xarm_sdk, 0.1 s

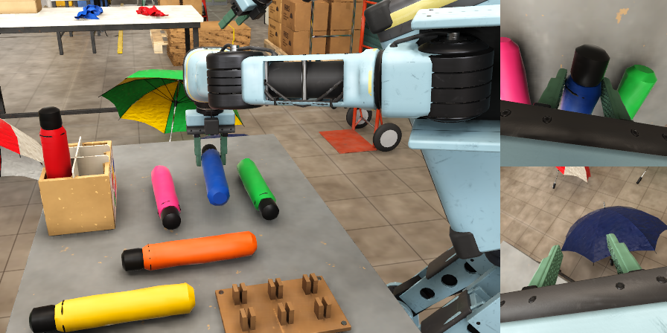R 666 -395 321, 73 -23 -64, -29 -96 2, 65. L 561 -18 57, -2 6 -100, -86 -51 -1, 48. Base. Camera 81 968 548, 33 -85 -42, -93 -36 1
right.set_servo_cartesian([665.5, -395.2, 321.2, 178.4, -50.0, -15.7])
right.set_gripper_position(499)
left.set_servo_cartesian([560.5, -18.2, 57.4, -179.3, 3.3, -59.5])
left.set_gripper_position(370)
base.move(0.0, 0.0, 0.0)

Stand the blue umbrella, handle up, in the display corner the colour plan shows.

right.set_servo_cartesian([665.1, -395.2, 321.8, 178.4, -50.1, -15.8])
left.set_servo_cartesian([561.1, -19.1, 110.1, -175.3, -0.3, -55.2])
left.set_gripper_position(292)
base.move(-0.1, 0.0, 0.0)
